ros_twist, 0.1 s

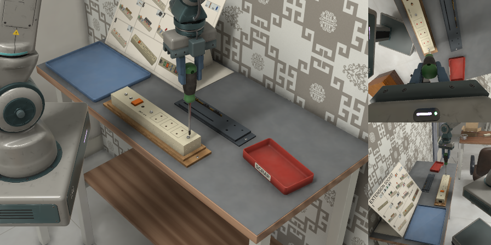R 429 157 231, 0 0 -100, 89 45 0, 31. Base. Camera 434 -976 951, -1 80 -60, 100 1 -1

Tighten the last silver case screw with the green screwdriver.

twist: {linear: {x: -0.004, y: 0.007, z: -0.011}, angular: {x: 0.05, y: -0.01, z: 2.19}}
gripper: {position: 0.022}
cmd_vel: {linear: {x: 0.000, y: 0.000}, angular: {z: 0.00}}
